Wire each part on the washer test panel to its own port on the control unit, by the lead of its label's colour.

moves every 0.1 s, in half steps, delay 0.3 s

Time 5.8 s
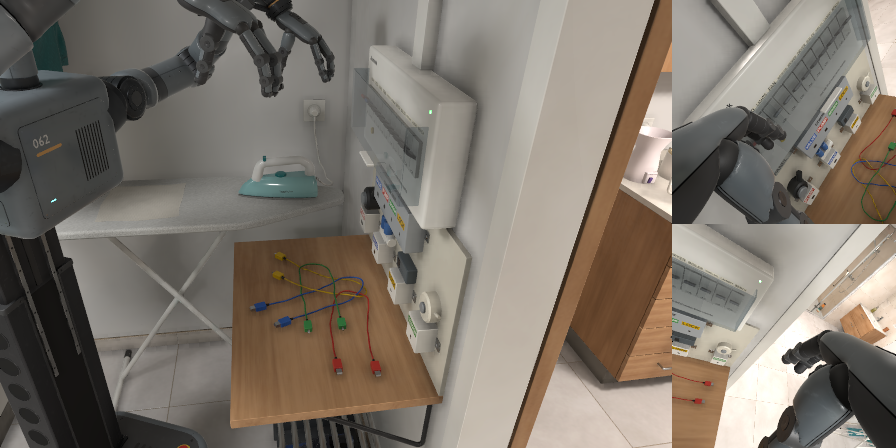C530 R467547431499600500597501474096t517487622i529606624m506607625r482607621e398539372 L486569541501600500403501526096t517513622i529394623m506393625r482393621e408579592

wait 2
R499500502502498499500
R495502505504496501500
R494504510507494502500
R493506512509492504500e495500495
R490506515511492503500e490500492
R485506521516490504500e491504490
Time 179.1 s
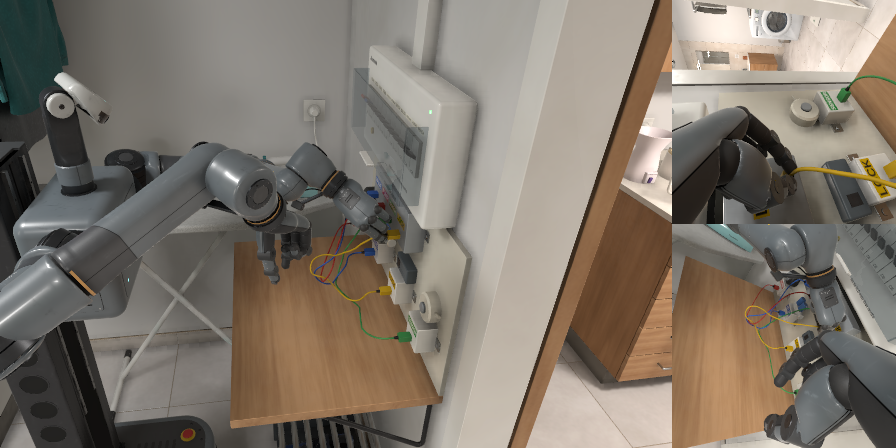C530 R484623418504600494546503589017t517523623i526570625m506544574r487540566e402607357 L533638477568568529459503591000t516461622i524445624m506455563r486458556e444639553

Lt501515501i501486501m500501507r500501507
L498498501t501516500i501486501m500500506r500500507
Lt500510500m500499506r500501505
R501500502 L501498502t500504500r500501504
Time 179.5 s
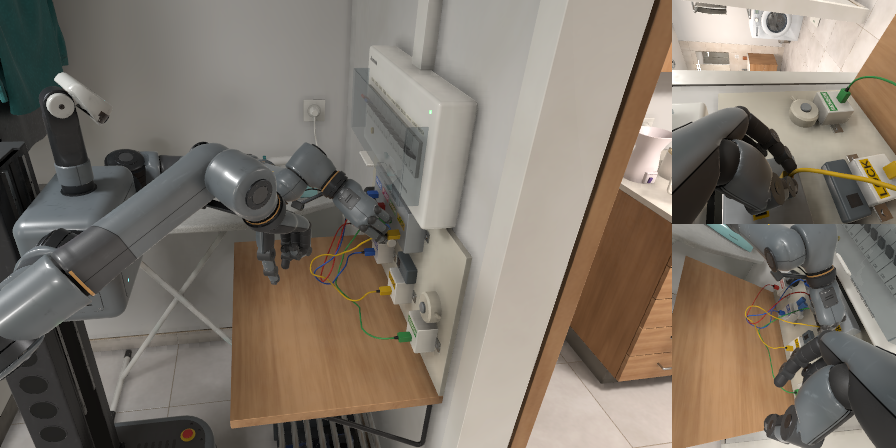C530 R483623418504600494546503589017t517523623i526570625m506544574r487540566e402607357 L533638477568568528459503591000t517465623i525441624m506457567r487459560e444639553

Lm500500503r500501502
hold
hold
L496498501
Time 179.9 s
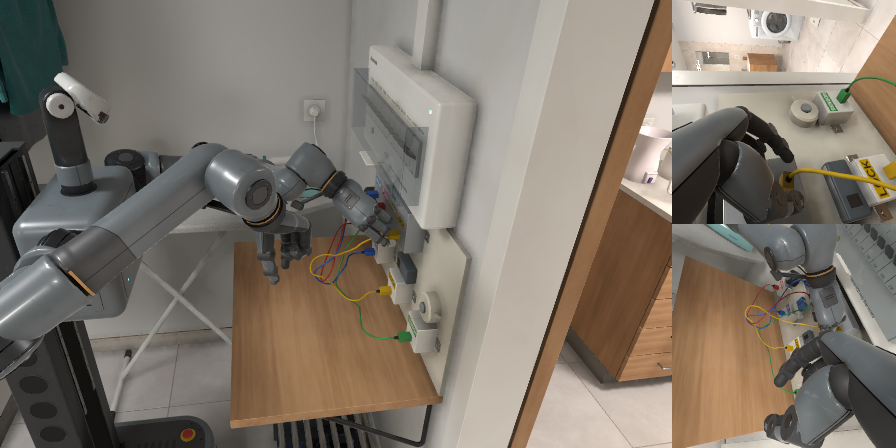C530 R483623418504600494546503589017t517523623i526570625m506544574r487540566e402607357 L533638477568568528459503591018t517478623i526430625m506456574r487460566e444639553

L485488498
L473474499
L472460510489500499500
L476458525481500497500
L486472547477500498500e479514551
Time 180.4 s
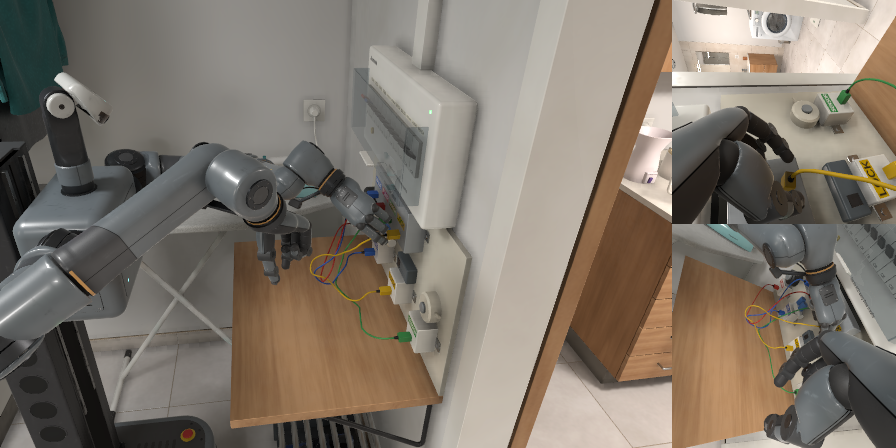C530 R484623418504600494546503589017t517523623i526570625m506544574r487540566e402607357 L531637477568568528459503591018t517478624i526430625m506456575r487460567e444639553

L497490563479500498500
L499498565481500497500
L498500554483500498500
L498498532489500499500
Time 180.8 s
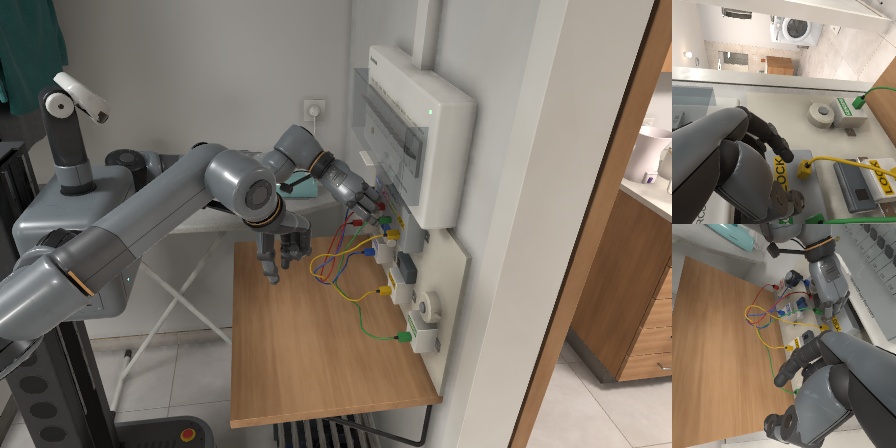C530 R483623418504600494546503589017t517523623i526570625m506544574r487540566e402607357 L527629484569570519459516590018t517478624i526430625m506456575r487460567e441640560

hold
hold
hold
hold
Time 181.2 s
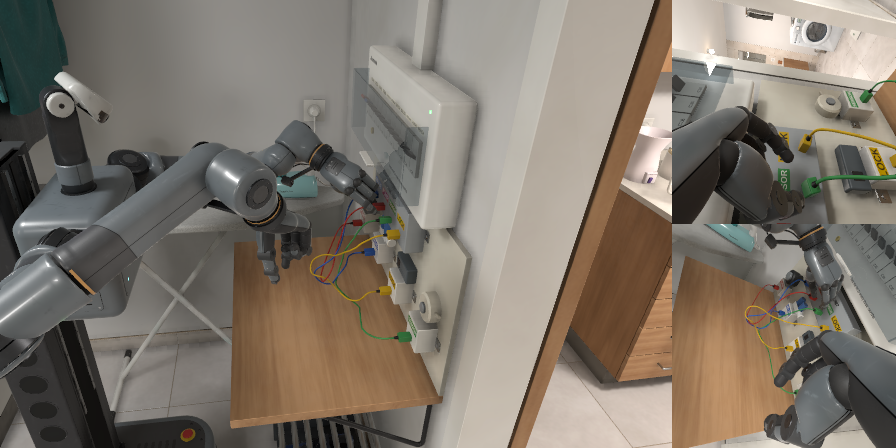C530 R484623418504600494546503589017t517523623i526570625m506544574r487540566e402607357 L526629494571570512460526588018t517478624i526430625m506456575r487460567e436645570

hold
L504508505487500497500
L508518506476500496500
L510524508472500495500
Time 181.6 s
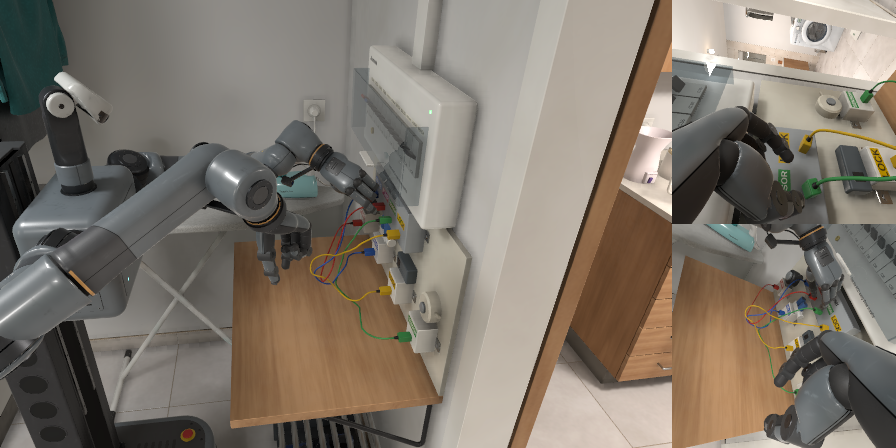C530 R484623418504600494546503589017t517523623i526570625m506544574r487540566e402607357 L526629493571570512459526588018t517478624i526430625m506456575r487460567e436645570

L510522508472500495500
L510522506478500496500
L507522504487500497500
L507522502494500500500
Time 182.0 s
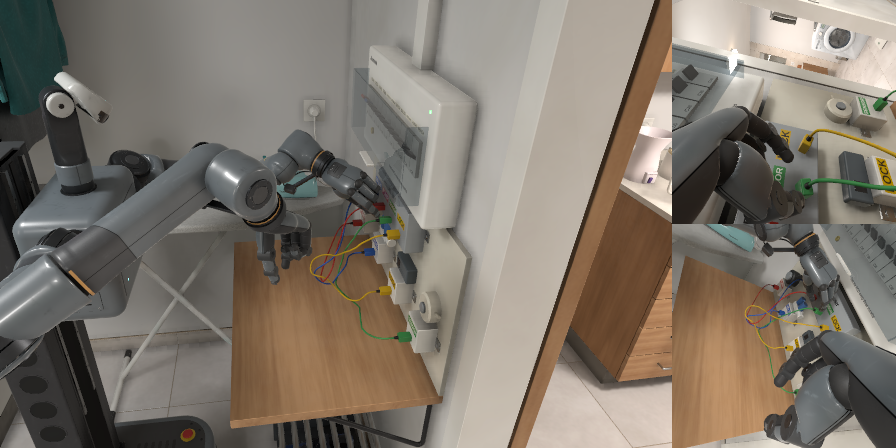C530 R484623418504600494546503589017t517523623i526570625m506544574r487540566e402607357 L528633494573569500460542582018t517478624i526430625m506456575r487460567e433652571

L504518501
L502512501
hold
hold
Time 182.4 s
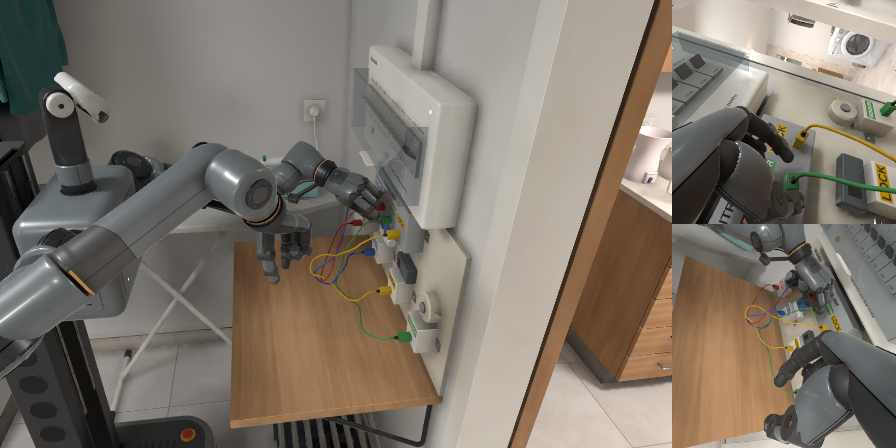C530 R484623418504600494546503589017t517523623i526570625m506544574r487540566e402607357 L530638495573568494461549578018t517478624i526430625m506456575r487460567e430659572

hold
L502500499t500494500i500505500
L504500499t500488500i499510500
Li499511500
Lt500497499i500503499
Lt501489497i499511497m500500498r500500498
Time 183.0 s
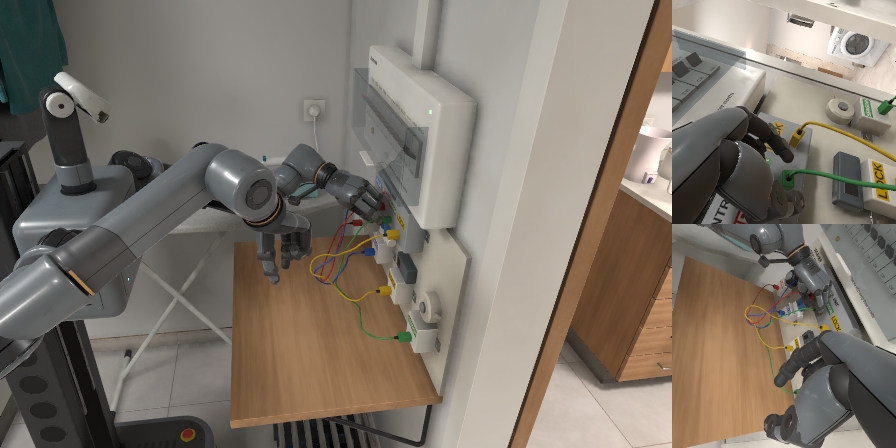C530 R484623418504600494546503589017t517523623i526570625m506544574r487540566e402607357 L530639495574568494461549578017t517477624i526430625m506456575r487460567e430660572

Lt500499500i500501500m500500501r500500501
L499500502t501492498i499509498m500500499r500500499
L501502502t502486495i499514494m500500497r500500497
L507502504t502482493i498518492r500500497
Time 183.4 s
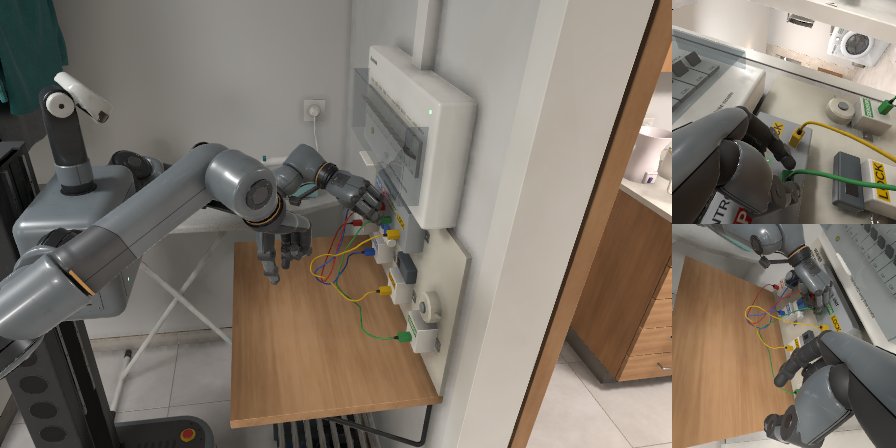C530 R484623418504600494546503589017t517523623i526570625m506544574r487540566e402607357 L531639495574568494461549578002t517467623i525440624m506456575r487460566e430660571

L514502506t502486495i499515493m500500497r500500497
L519502509t502486495i499517493m500500497r500500497
L527504513t502484494i498519491m500500497
L531506516t502482493i498521490m500500497r500500497
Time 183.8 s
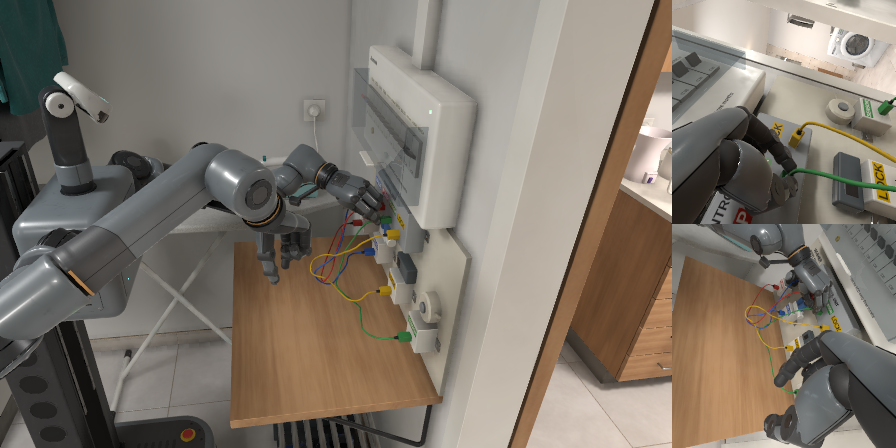C530 R483623418504600494546503589017t517523623i526570625m506544574r487540566e402607357 L531639495574567493462550578000t517461621i524444624m506456572r487460564e430660571

L536506519m500500497r500500497
R511504503 L541508520t502482493m500500497
Lt502483494i498518492m500500497r500499498
L541508522t502484495i499516493m500500497r500499498
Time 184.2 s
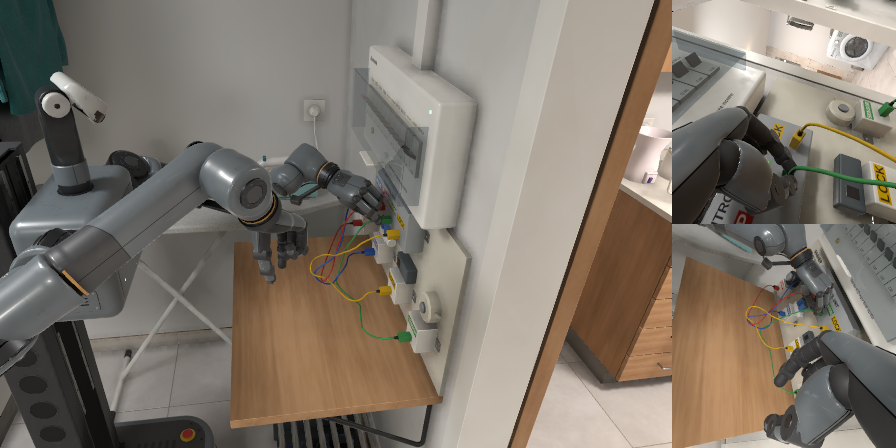C530 R482622418505600494546503589017t517523623i526570625m506544574r487540566e402607357 L531638494573568492462550578000t517461621i524444624m506456568r487460561e431659571

Lt502486495i499515493m500499498
Lt501487496i499512495r500499499
Lt501490497i499508496
L539508520t501492498i499506498r500498499
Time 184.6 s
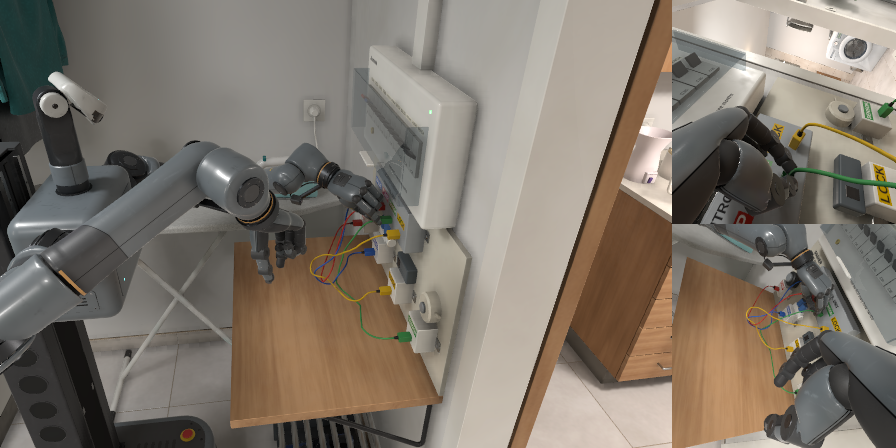C530 R481622418505600494546503589017t517523623i526570625m506544574r487540566e402607357 L531638494573568492463549579000t517462622i524446624m506456565r487459558e431658571

L527506515t501492498
L513502511t501491498
L502500506
L494498502499496498500t501493498i500504498
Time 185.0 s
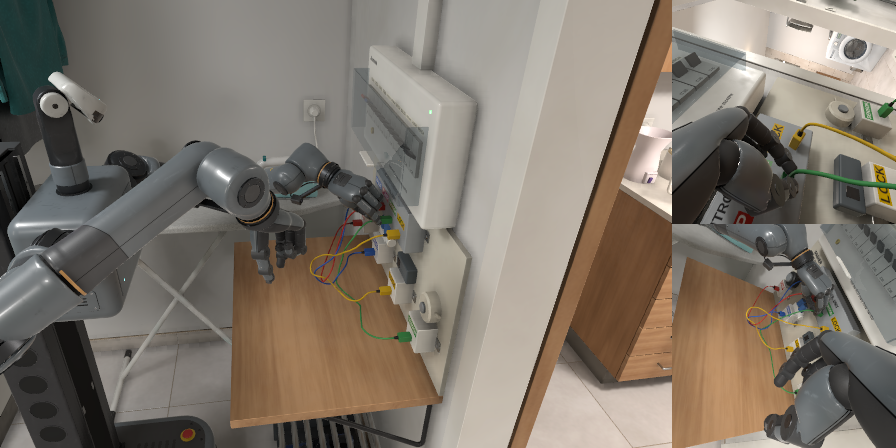C530 R481622418505600494546503589017t517523623i526570625m506544574r487540566e402607357 L531638494573568492463549579000t517464622i524447623m506455564r486458557e431658571

L494498502t501496499i500504499r500501501
Lt501498500i500503499m500500501r500501502
R498498499 L496498499t501499500i500503499m500501503r500501503
Li500502499m500501504r500501503
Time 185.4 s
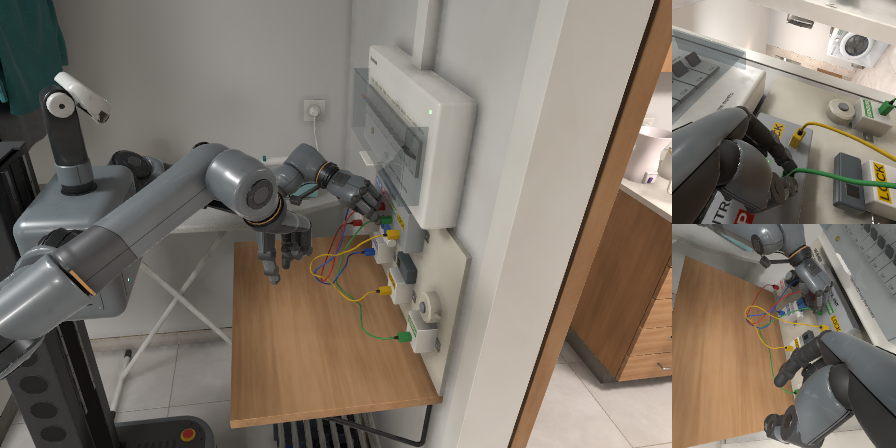C530 R484623418504600494546503589017t517523623i526570625m506544574r487540566e402607357 L531638495573568494461549578000t516462623i524445624m506455564r486457556e430659571

L498498499t501499500m500501504r500501503
R498500501 Lt500503500i500498500m500500504r500501503
Lt501509501i501491501m500500505r500501505
Lt500513501i501486501m500500506r500501505
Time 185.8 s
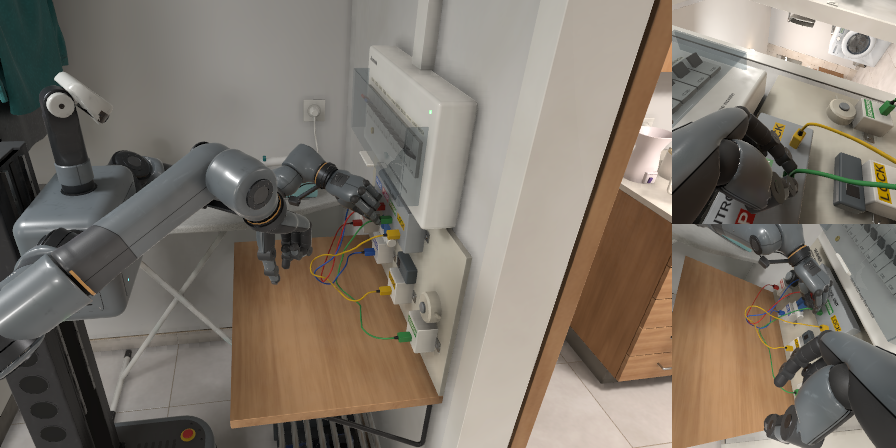C530 R484623418504600494546503589017t517523623i526570625m506544574r487540566e402607357 L530638495574567494461550578000t516463623i524444624m506456566r487458559e430660571

Lt500512500i501488500m500500505r500501505
R501500502 L501500502i501493500
hold
hold
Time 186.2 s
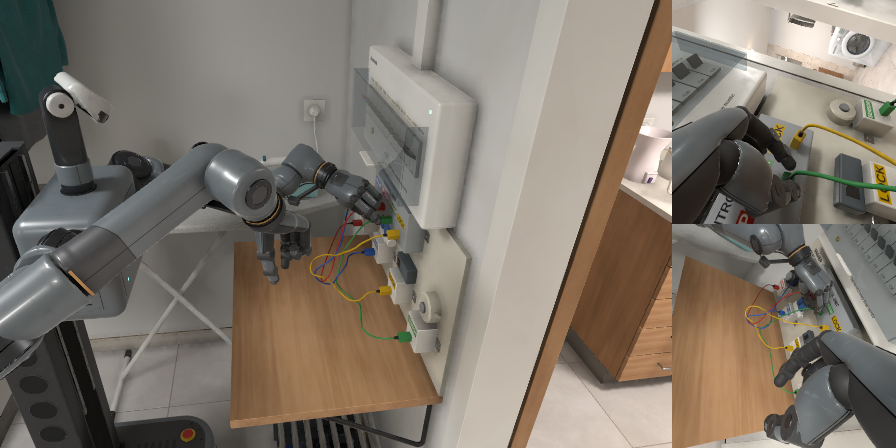C530 R483623418504600494546503589017t517523623i526570625m506544574r487540566e402607357 L530638494574567494461550578007t517470624i525437625m506456572r487459564e430660571

hold
hold
L496498499
L481486497
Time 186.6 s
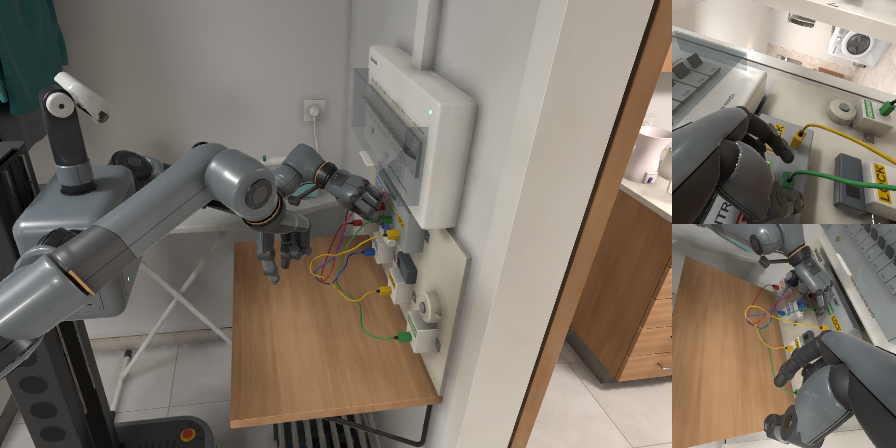C530 R483623418504600494546503589017t517523623i526570625m506544574r487540566e402607357 L530638494574567494461550578017t516477623i526430625m506456575r487460567e430660571

L462472496
L440464502504500501500
L427470514507500502500
L425498537507500502500
L428530561509500502500
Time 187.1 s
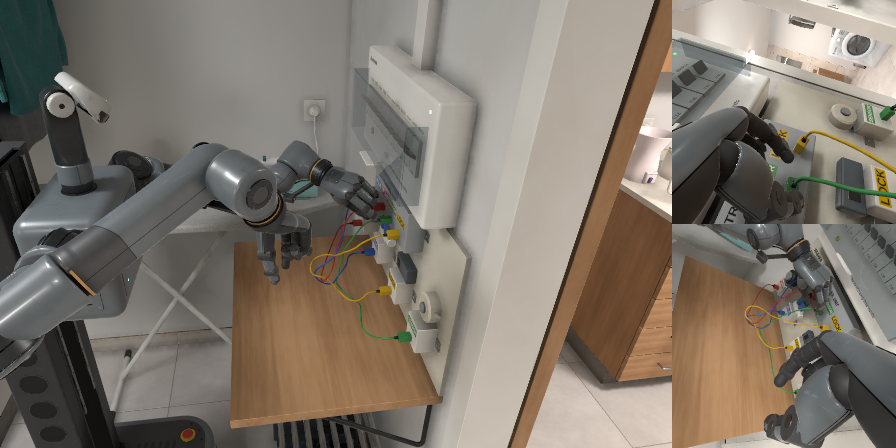C530 R484623418504600494546503589017t517523623i526570625m506544574r487540566e402607357 L526635494574567494461550578017t516477623i526430625m506456575r487460567e430659572

L431544575509500502500
L434548578509500502500
L442550582509500502500
L453550586509500504500
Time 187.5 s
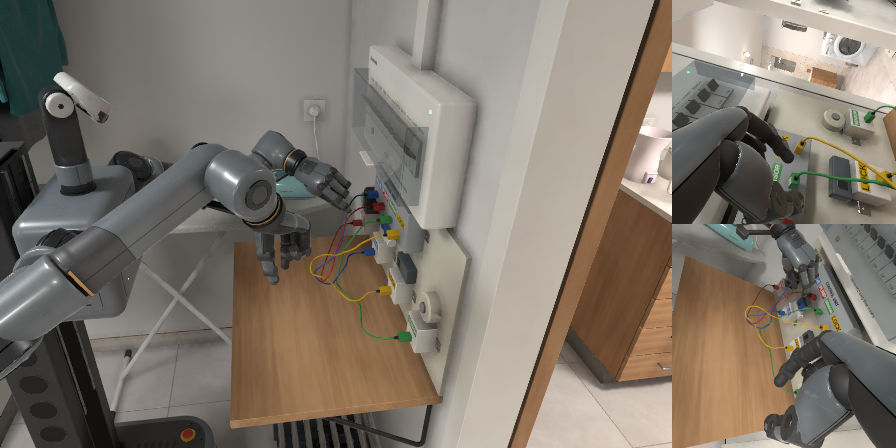C530 R483623418504600494546503589017t517523623i526570625m506544574r487540566e402607357 L510634501573568498461545580017t517477623i526430625m506456575r487460567e421660582

L471552591509500504500
L491554596509500504500
L512554596509500504500
L528550596509500502500
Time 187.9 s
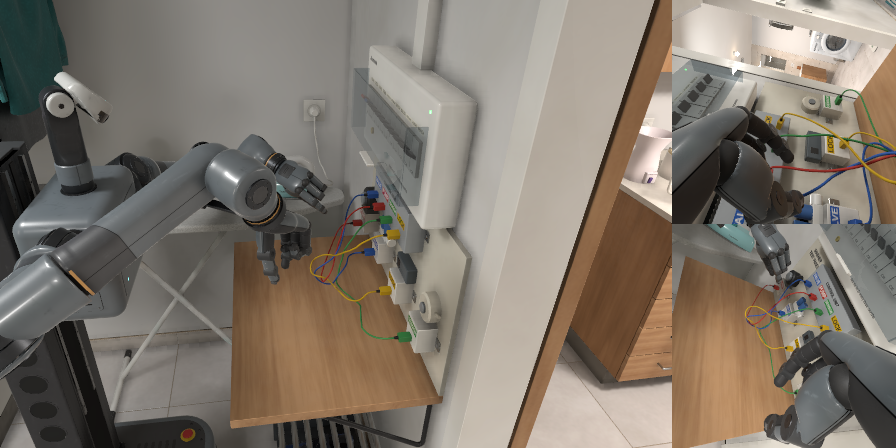C530 R483623418504600494546503589017t517523623i526570625m506544574r487540566e402607357 L497645519573569502460539583017t517477623i526430625m506456575r487460567e399661596

L540546593509498502500
L545546589509498502500
L551546586509500502500
L550546577507500502500
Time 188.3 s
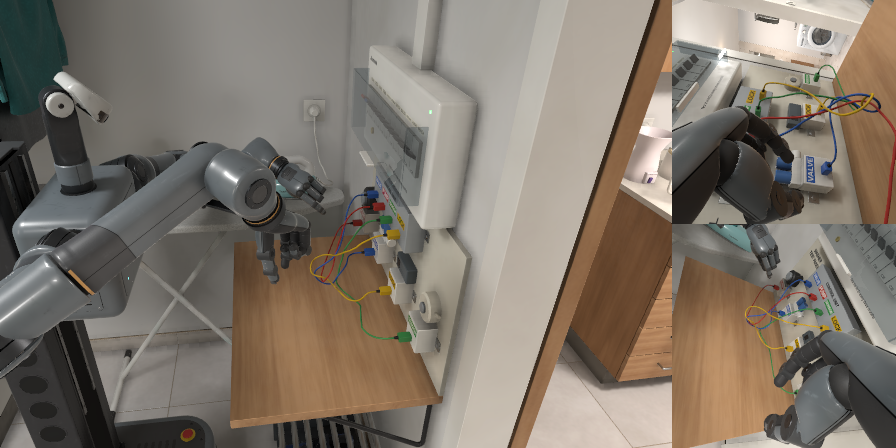C530 R483623418504600494546503589017t517523623i526570625m506544574r487540566e402607357 L498656540572569507460533586017t517477623i526430625m506456575r487460567e383656602

L549544551504500501500
L546538523
L529522507
hold
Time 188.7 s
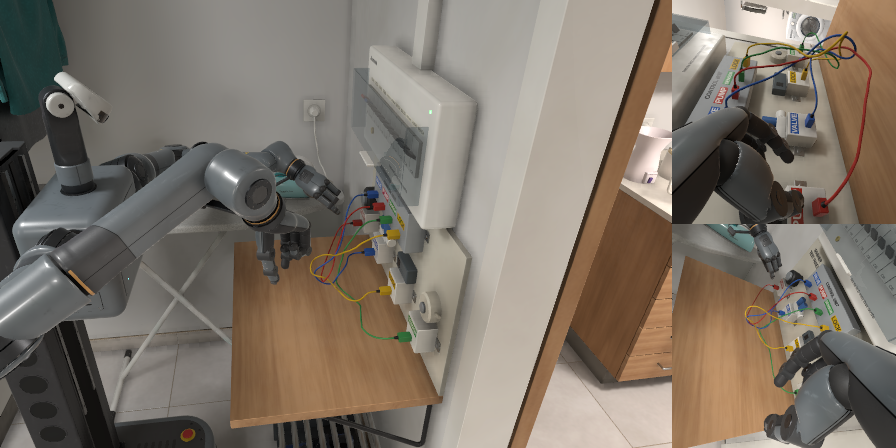C530 R483623418504600494546503589017t517523623i526570625m506544574r487540566e402607357 L509666559571570511460527587017t517477623i526430625m506456575r487460567e384653603

hold
hold
L500500500
hold
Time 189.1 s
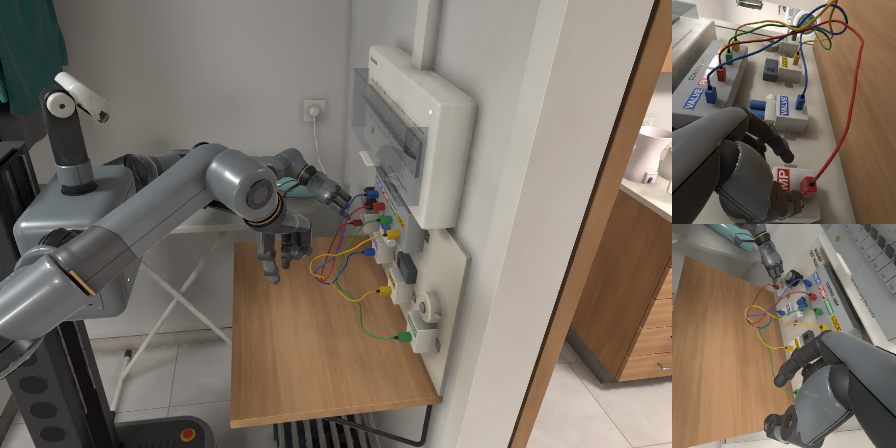C530 R484623418504600494546503589017t517523623i526570625m506544574r487540566e402607357 L515672562571570511460527588017t517477623i526430625m506456575r487460567e388656601

hold
L501500502
L501500502
hold
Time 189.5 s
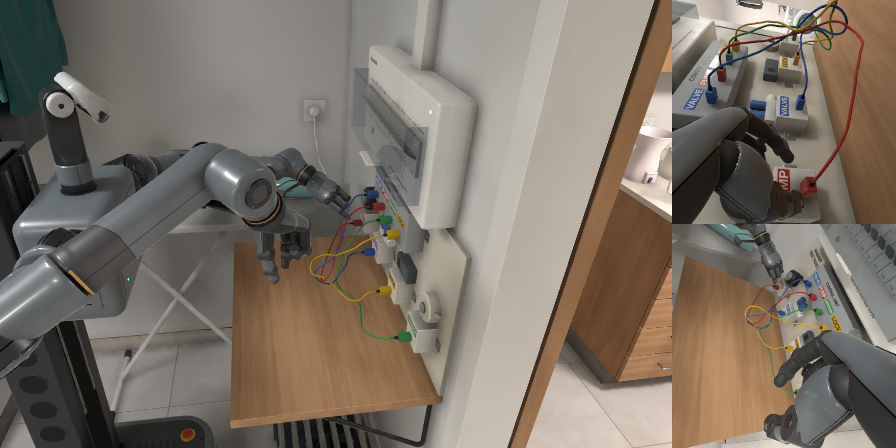C530 R483623418504600494546503589017t517523623i526570625m506544574r487540566e402607357 L515672562571570512460527588017t517477623i526430625m506456575r487460567e388656601

hold
L510514499
L518526499
L518530499
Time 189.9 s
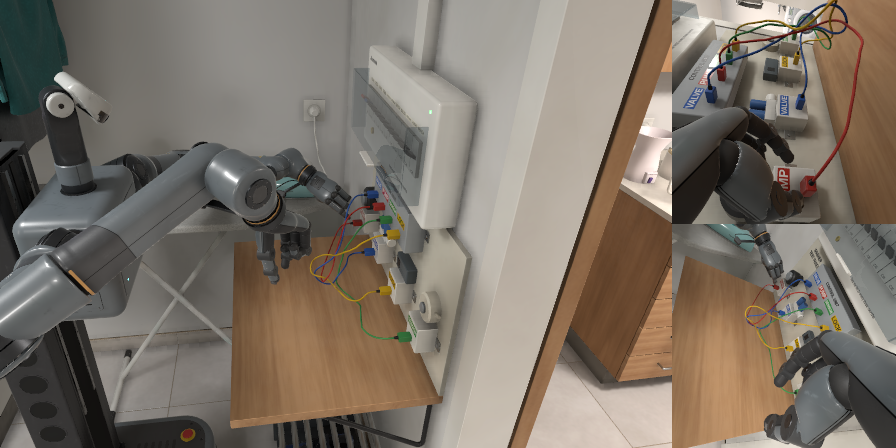C530 R483623418504600494546503589017t517523623i526570625m506544574r487540566e402607357 L515672562571570512460527587017t517477623i526430625m506456575r487460567e388657601

L513526501501500498500
L506522500
L504518501500500500500
hold
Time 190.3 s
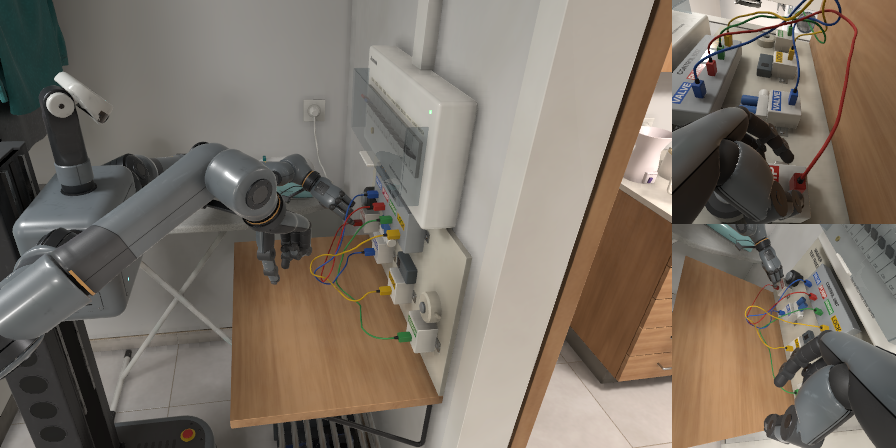C530 R484623418504600494546503589017t517523623i526570625m506544574r487540566e402607357 L519677562571570512460527588017t517477623i526430625m506456575r487460567e391659599

hold
hold
hold
hold
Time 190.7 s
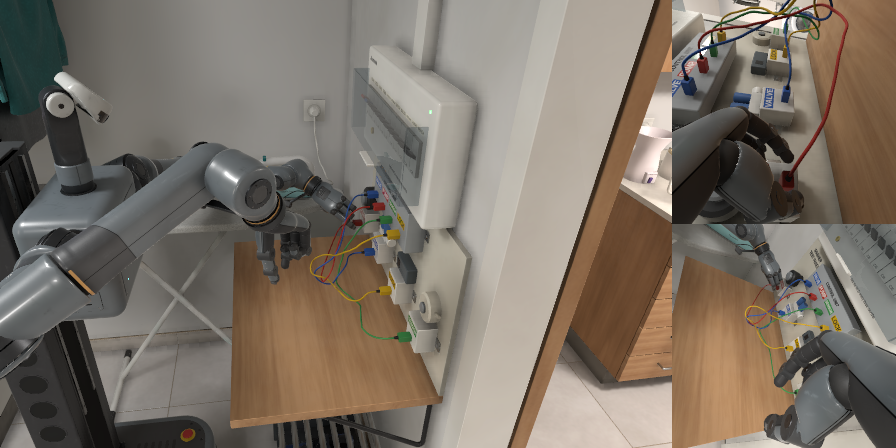C530 R483623418504600494546503589017t517523623i526570625m506544574r487540566e402607357 L520680562571569512460526588017t517477623i526430625m506456575r487460567e392661599

hold
L498500501
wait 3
Lt500495500i499506500
Lt500489500i499511500
Lt500493500i499507500
Lt501493499i500507498m500500499r500500499
Lt500501500i500503500m500500501r500499500
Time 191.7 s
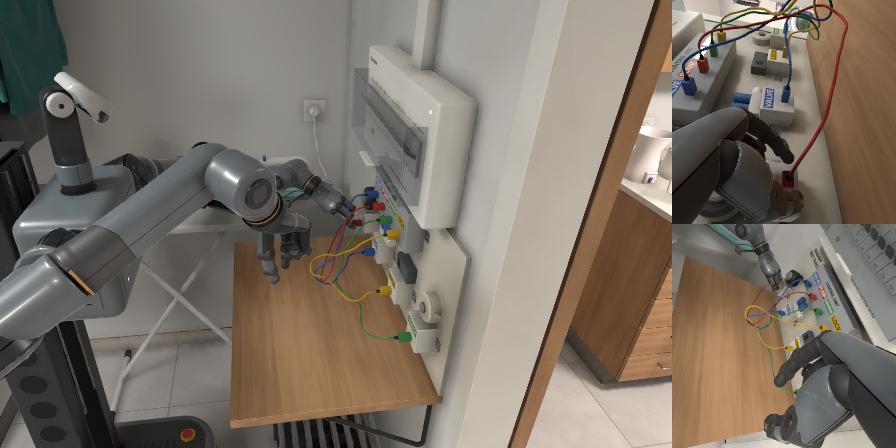C530 R483623418504600494546503589017t517523623i526570625m506544574r487540566e402607357 L519680562571569512460526588014t517475623i525433625m506456575r487460567e391661599

Lt500498500m500500501r500499500
Lm500500501r500500501
Lt500497501
L504500501t501494498i500508497m500500499r500500499
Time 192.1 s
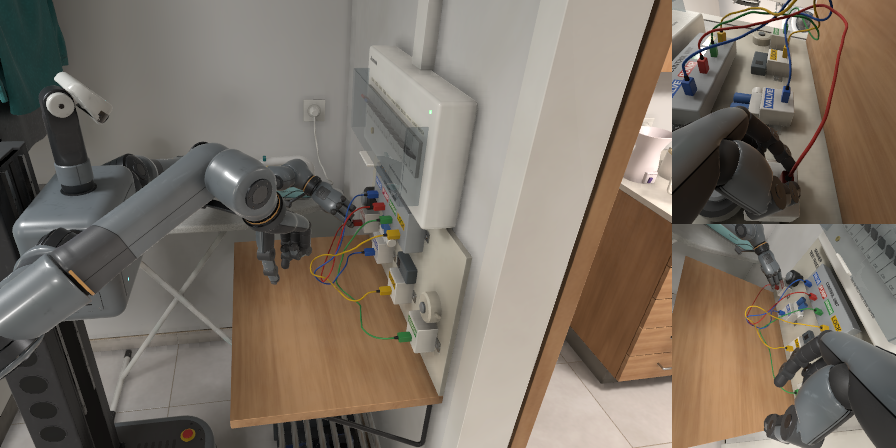C530 R483623418504600494546503589017t517523623i526570625m506544574r487540566e402607357 L519680562571569512460526588003t517469623i525441625m506456575r487460566e391661599

L509500504t502485495i499517493m500501497r500500497
L512500505t500499500i500499500m500500499r500500499
L517500508i500498501r500500501
L522500511t501493498i500506498m500500499r500500499
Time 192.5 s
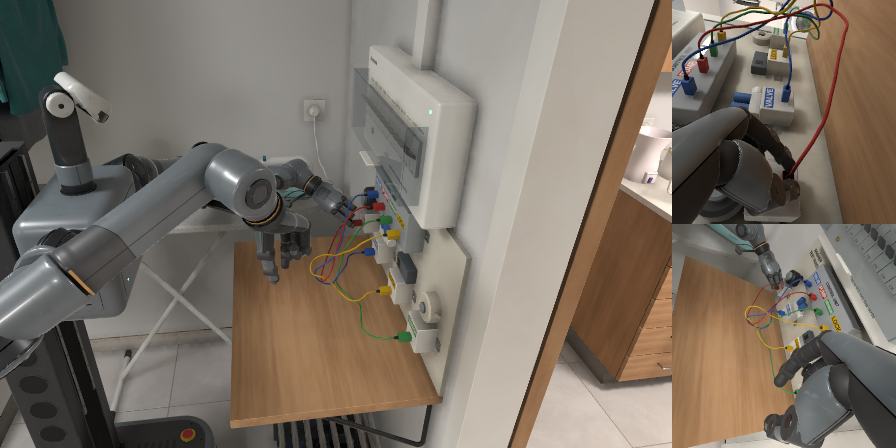C530 R483623418504600494546503589017t517523623i526570625m506544574r487540566e402607357 L520680562571569512460526588000t517465623i524445624m506456575r487459567e392661599

L526500512t501484494i499514494m500500497r500500497
L527500513
R509504502 L529502515t501486496i499511496m500500497r500500497
Lt501487496i499510496m500500497r500500497
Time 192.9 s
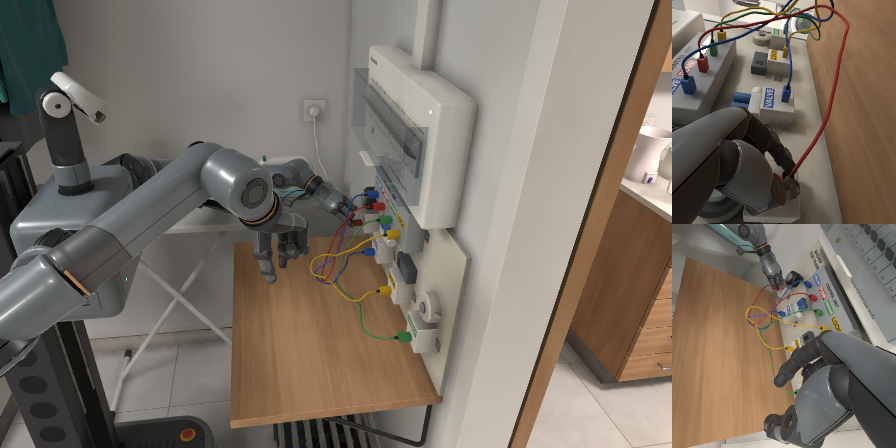C530 R482622418504600494546503589017t517523623i526570625m506544574r487540566e402607357 L520680562571570511460526588000t517465623i524446623m506456574r487459565e393661598

Lt501488496i499509496m500500497
R513504503 L529502515t501490497i500507497m500500497r500500497
Lt500493498i499504499m500500497
L527502515t500492498m500500497r500499497
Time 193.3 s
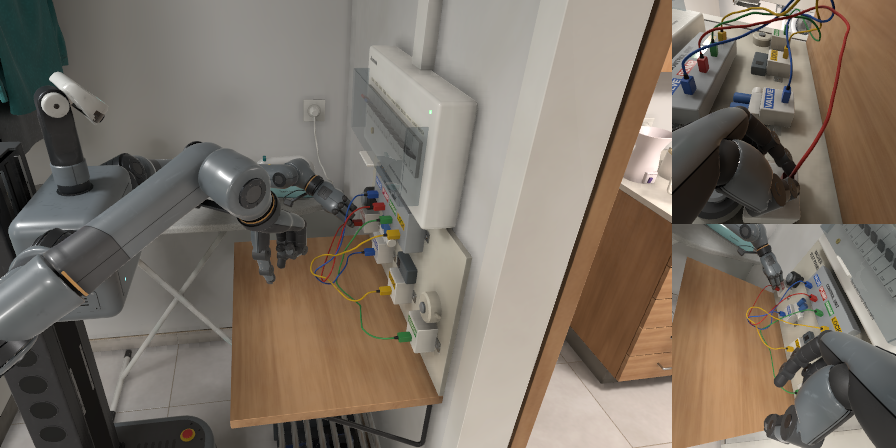C530 R482622418505600494546503589017t517523623i526570625m506544574r487540566e402607357 L520680562570570510460527588000t517466623i524447623m506456569r487460561e394661598

L518500512t501490497i500506498m500500497
L507500511t501491498i500504498m500499498
R510504506 L498500507t500493499i500503499m500499498r500499499
L492498502t500495499i500502499m500499500r500499500
L494498500t500497500i500501500m500500502r500500501
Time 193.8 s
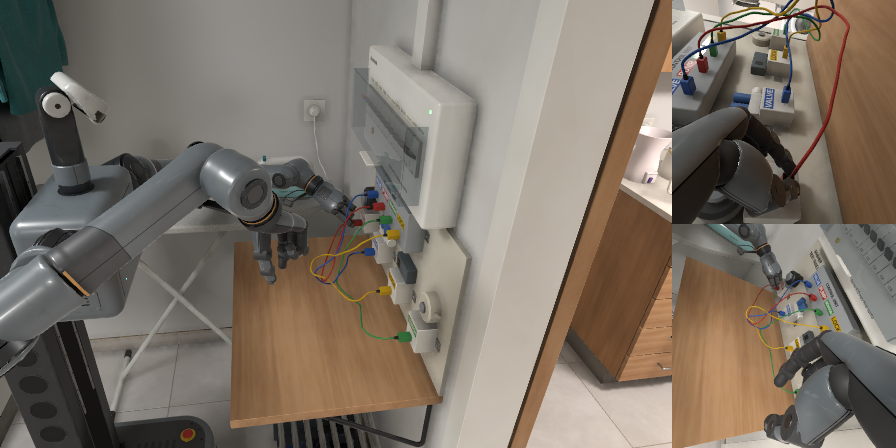C530 R483622418504600494546503589017t517523623i526570625m506544574r487540566e402607357 L520680562571570511460526588000t517466623i524447624m506456565r487459558e394661598

R498498499 L496498499m500501503r500500503
R498498499 L496498501t500499500m500501504r500501503
Lm500500504r500501503
R500500500 L499500498m500500503r500501503
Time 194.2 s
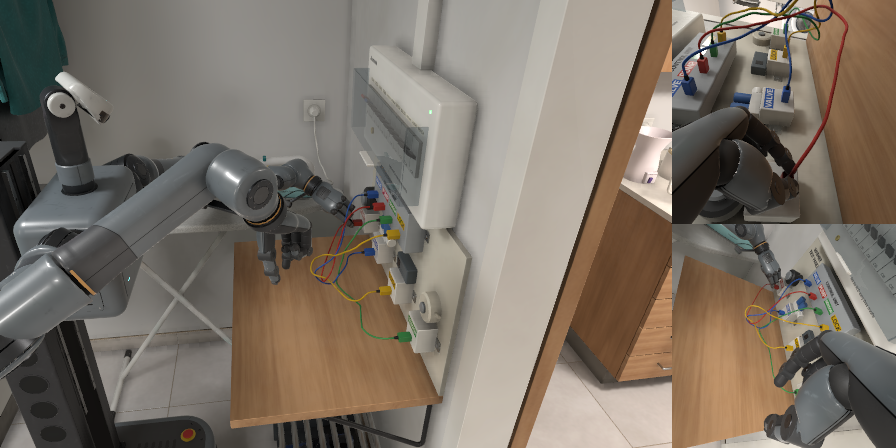C530 R484623418504600494546503589017t517523623i526570625m506544574r487540566e402607357 L520680562571569512460526588000t517464623i524445624m506455565r487458558e391661599

Lt500502500i500498500m500500503r500501503
L500498500t500509500i501490501m500500504r500500504
Lt500513500i501485501m500500505r500500504
hold
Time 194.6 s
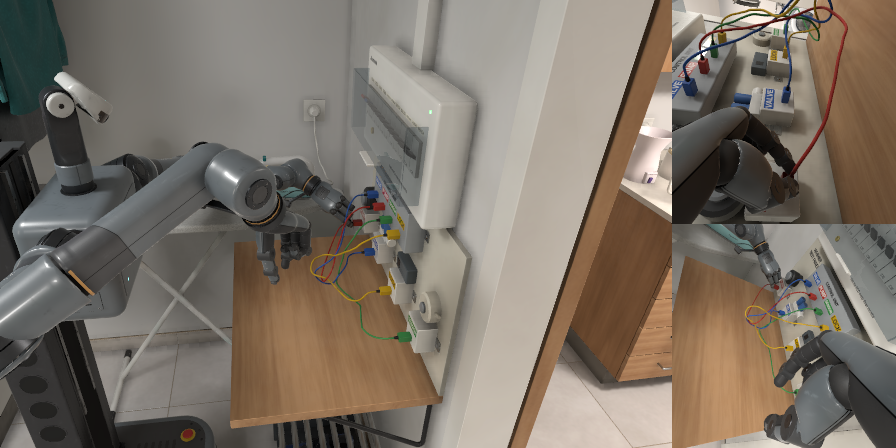C530 R483623418504600494546503589017t517523623i526570625m506544574r487540566e402607357 L519680562571569512460526588000t516464624i524445624m506456570r487459562e391661599

Lr500500502
hold
hold
hold
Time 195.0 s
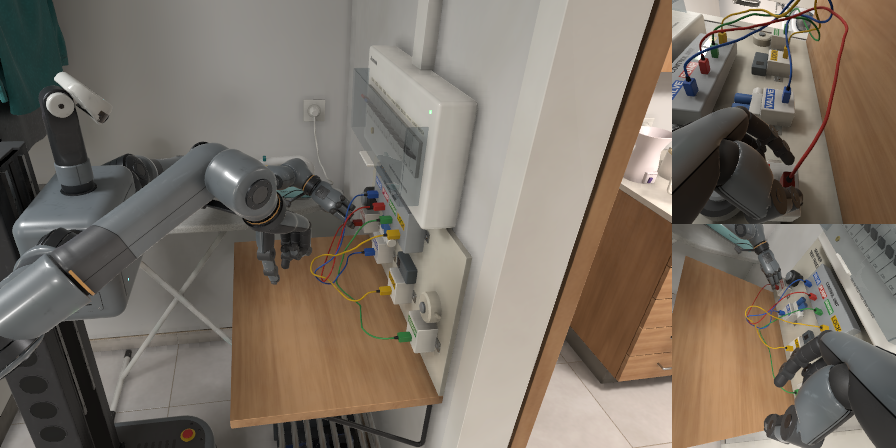C530 R483623418504600494546503589017t517523623i526570625m506544574r487540566e402607357 L519679563571569512460526588015t516476624i525431625m506456575r487459566e391660599

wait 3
L496498499
L481486497
L465468495
L453444494499498504500
L446424492498496509500
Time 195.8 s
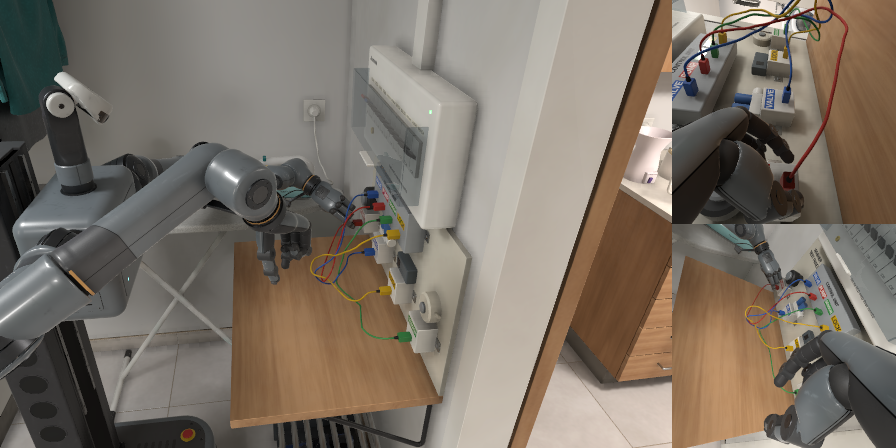C530 R484623418504600494546503589017t517523623i526570625m506544574r487540566e402607357 L519679562571569512460526588017t516477623i526430625m506456575r487459567e391660599

L444414493499494513500
L444408493499492513500
L444406493499492513500
L442406493499494513500
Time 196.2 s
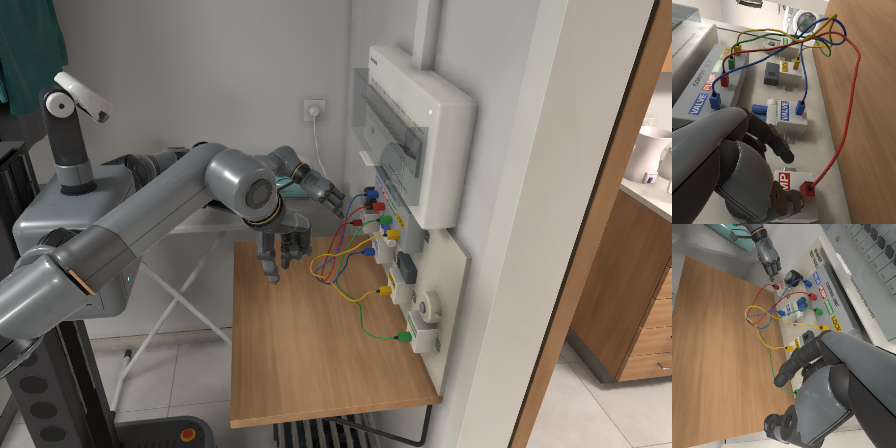C530 R483623418504600494546503589017t517523623i526570625m506544574r487540566e402607357 L509668561569571512458526587017t516477623i526430625m506456575r487459567e384653603

L442406493499494513500
L442406493499494513500
L444404493499494513500
L449408495499494513500
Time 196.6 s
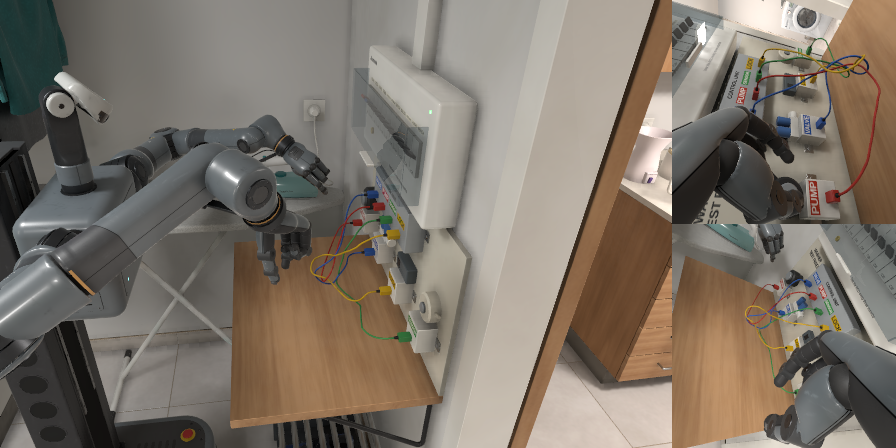C530 R483623418504600494546503589017t517523623i526570625m506544574r487540566e402607357 L496648559562577516451522584017t516477623i526430625m506456575r487459567e377640605

L471430516499494513500
L494454533499494511500
L505478526498496507500
hold
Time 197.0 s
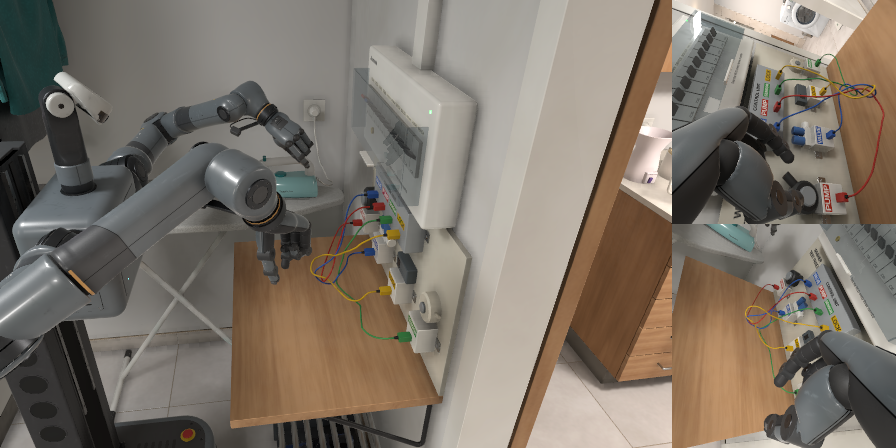C530 R483623418504600494546503589017t517523623i526570625m506544574r487540566e402607357 L484628557554582519445517582017t516477623i526430625m506456575r487459567e374629605

hold
L500500500
R500500506499500498500t500502500i499496499
R502502545500494485500
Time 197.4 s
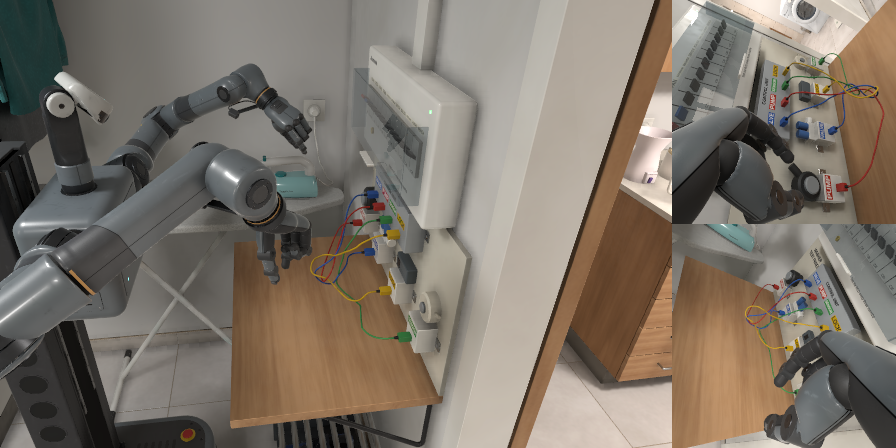C530 R484623418504600494546503589017t517523623i526570625m506544574r487540566e402607357 L483622562548585519442515580017t516477623i526430625m506456575r487459567e375625605

R508502583503490472500t501510498i499489497m500500498r500500498
R527502596504488468500t500501500i500501500m500500501r500500501
R547504595504488468500t501508498i500493498m500500499r500500499
R559504594503488466500t499498501i500504502m500500501r500500501
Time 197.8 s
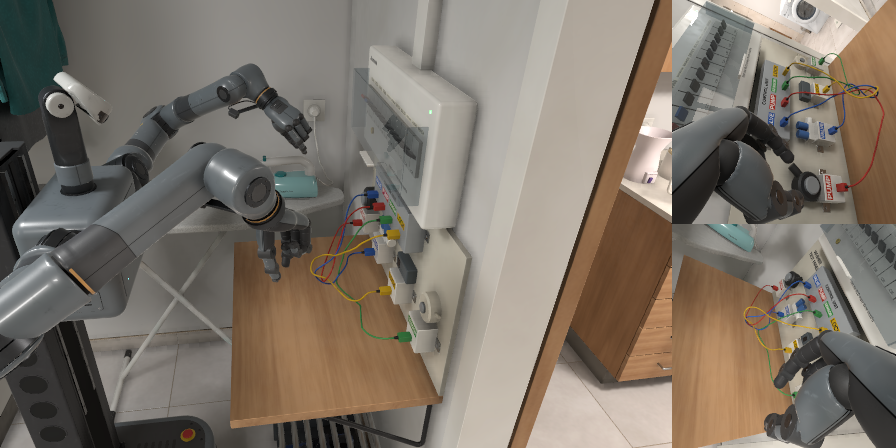C530 R484623422509599494545501590015t517524623i525567625m506544574r487540566e402607357 L483622562549585519442515580017t516477623i526430625m506456575r487459567e375625605

R560506591505486465500t501505499i500495499r500500499
R558506592505486465500t499496502i500504502r500500501
R560504591505488465500t500497501
R564504588505488465500
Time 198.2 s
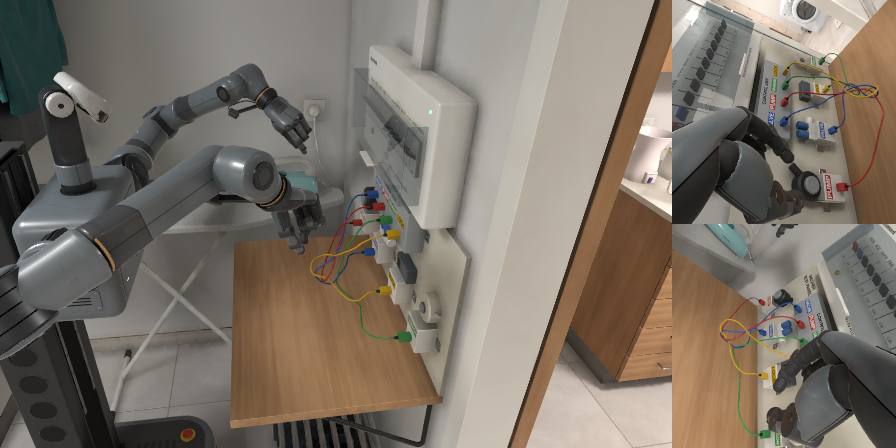C530 R493623443532595498536490593006t517530622i525562623m506544574r487540566e408599362 L483622562549585519442515580017t516477623i526430625m506456575r487459567e375625605

R570506582505488465500i500502500
R578508574505488465500e556480551
R581512561504488468500e559492548
R571524541502492479500e554508537
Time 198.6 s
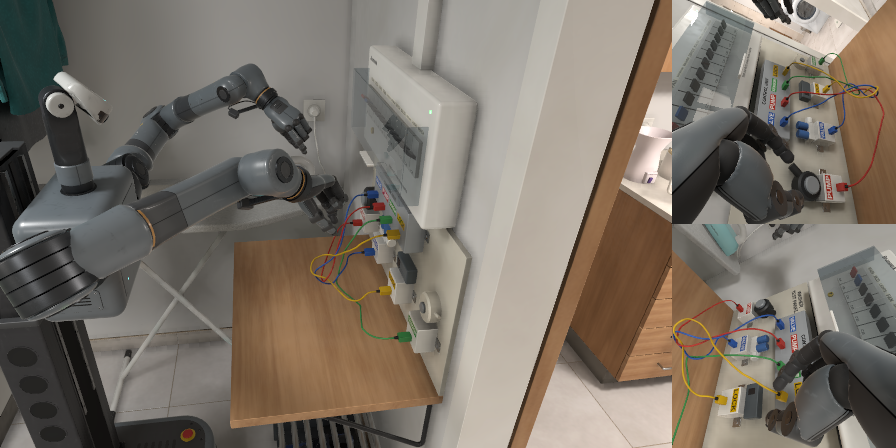C530 R507624463555584504523480595011t517527624i525565625m506544574r487540567e419592370 L483622562549585519442515580017t516477623i526430625m506456575r487459567e375625605

R555532520502496491500
R532522504
R512506499
hold
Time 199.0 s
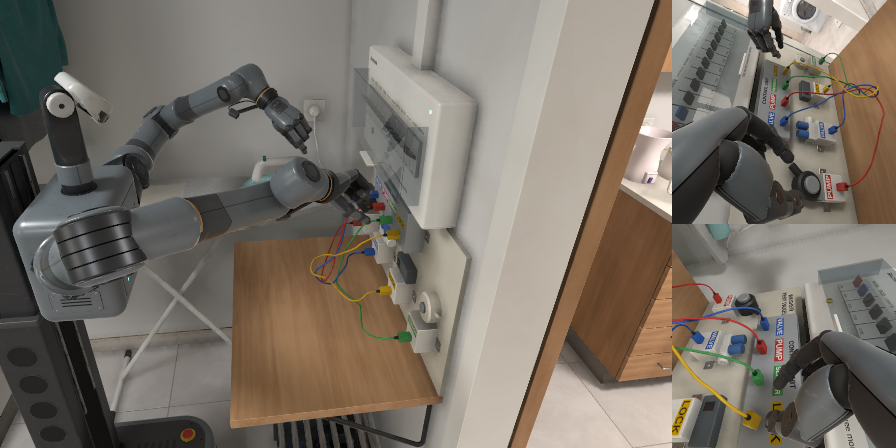C530 R524626476570571510512475596012t517526624i525566625m506544574r487540567e431589381 L483622562549585519442515580017t516477623i526430625m506456575r487459567e375625605

hold
R506508498515500502500
R512518497528500505500 L500500500
R514524490533500506500
